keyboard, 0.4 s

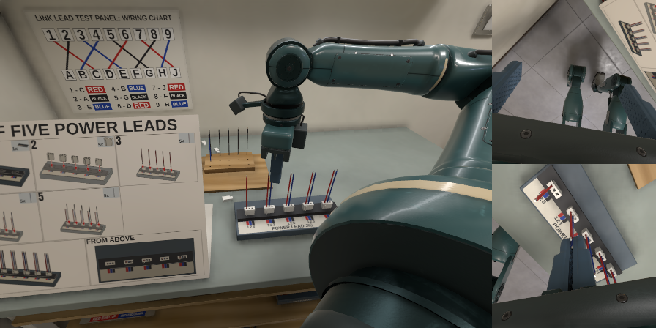R 61 265 336, 0 100 0, 26 0 97, 1. L -463 136 71, 0 100 0, 73 0 68, 110. Base. Head -43 35. Camera 405, 0 58 82, 100 0 0

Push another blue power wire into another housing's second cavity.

R> d1 f8 x1
